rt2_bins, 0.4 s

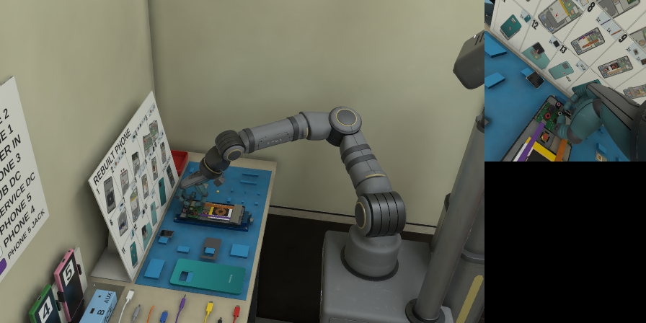R 546 -51 39, -6 13 -99, 100 -5 -6, 6, tips 15 26 90, 15 53 92, 6 37 62. Base. Camera 265 979 928, 12 -81 -57, -99 -16 3

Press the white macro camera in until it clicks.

0 121 129 130 128 141 130 237 128 128 128 128 128 128 128 128 128 128 128 128
